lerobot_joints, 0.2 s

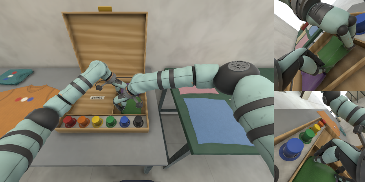R joints 103 32 -97 87 123 -38 -15, 489 84 52, 0 0 -100, 4 100 0, 0, tips 11 32 105, 19 42 106, 3 43 106. L joints 67 33 -35 71 112 -94 -22, 589 84 51, 0 0 -100, -6 100 0, 2, tips 11 -28 105, 17 -42 105, 4 -43 105. Torso joints 189. Base. Head 0 35. Camera 184 1 508, 69 0 -72, 0 -100 0
{"right_j1.pos": 103.1, "right_j2.pos": 31.9, "right_j3.pos": -97.0, "right_j4.pos": 86.6, "right_j5.pos": 122.8, "right_j6.pos": -37.5, "right_j7.pos": -14.8, "right_grip.pos": 0, "right_thumb_x.pos": 11.1, "right_thumb_y.pos": 32.1, "right_thumb_z.pos": 105.4, "right_index_x.pos": 18.7, "right_index_y.pos": 42.2, "right_index_z.pos": 105.5, "right_middle_x.pos": 2.8, "right_middle_y.pos": 43.4, "right_middle_z.pos": 106.1, "left_j1.pos": 66.8, "left_j2.pos": 32.8, "left_j3.pos": -35.2, "left_j4.pos": 70.6, "left_j5.pos": 112.0, "left_j6.pos": -94.5, "left_j7.pos": -22.3, "left_grip.pos": 2, "left_thumb_x.pos": 11.2, "left_thumb_y.pos": -28.4, "left_thumb_z.pos": 104.9, "left_index_x.pos": 16.6, "left_index_y.pos": -42.4, "left_index_z.pos": 105.5, "left_middle_x.pos": 3.9, "left_middle_y.pos": -42.8, "left_middle_z.pos": 105.3, "t1.pos": 189.4, "forward.pos": 0.0, "left.pos": 0.0, "turn_left.pos": 0.0, "pan.pos": 0.0, "tilt.pos": 35.1}

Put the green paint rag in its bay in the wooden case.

{"right_j1.pos": 102.5, "right_j2.pos": 29.7, "right_j3.pos": -97.1, "right_j4.pos": 84.7, "right_j5.pos": 122.0, "right_j6.pos": -37.0, "right_j7.pos": -14.7, "right_grip.pos": 0, "right_thumb_x.pos": 13.7, "right_thumb_y.pos": 48.3, "right_thumb_z.pos": 99.7, "right_index_x.pos": 16.9, "right_index_y.pos": 33.7, "right_index_z.pos": 101.7, "right_middle_x.pos": 3.6, "right_middle_y.pos": 37.1, "right_middle_z.pos": 103.0, "left_j1.pos": 65.6, "left_j2.pos": 33.4, "left_j3.pos": -34.8, "left_j4.pos": 70.2, "left_j5.pos": 112.0, "left_j6.pos": -94.4, "left_j7.pos": -23.9, "left_grip.pos": 0, "left_thumb_x.pos": 13.4, "left_thumb_y.pos": -42.8, "left_thumb_z.pos": 100.2, "left_index_x.pos": 16.9, "left_index_y.pos": -34.0, "left_index_z.pos": 102.3, "left_middle_x.pos": 3.9, "left_middle_y.pos": -39.6, "left_middle_z.pos": 103.5, "t1.pos": 189.4, "forward.pos": 0.0, "left.pos": 0.0, "turn_left.pos": 0.0, "pan.pos": 0.2, "tilt.pos": 35.1}
